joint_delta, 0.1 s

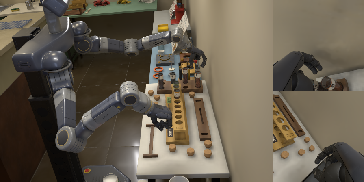R joints 68 64 -51 88 71 -88 -19, 512 -380 217, 0 0 -100, 91 40 0, 0, tips 17 47 121, 21 73 125, 5 33 83, -10 40 66, -21 39 59. L joints 22 73 -52 49 30 -74 36, 724 259 171, 0 0 -100, -94 -33 0, 48, tips 15 -15 125, 24 -78 125, 6 -78 126, -10 -40 66, -21 -39 60. Torso joints 592. Base. Camera 553 -1297 929, -11 86 -50, 99 7 -11

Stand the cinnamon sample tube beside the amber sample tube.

R500500500500500500500501t498500499i500500500m500500500r500500500l500500500 L500496501480497524489499t500500500r500500500l499500499 B500500500
